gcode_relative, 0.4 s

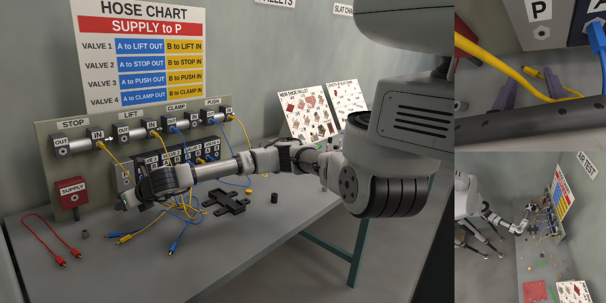R 860 180 34, 79 15 -60, 18 -98 -1, 44. Base. Camera 100 467 504, 69 -63 -36, -67 -74 2

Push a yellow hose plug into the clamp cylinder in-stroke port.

G91 G1 X2.6 Y-0.2 Z-1.8 A-0.2 B-0.3 C0.5 S44.3
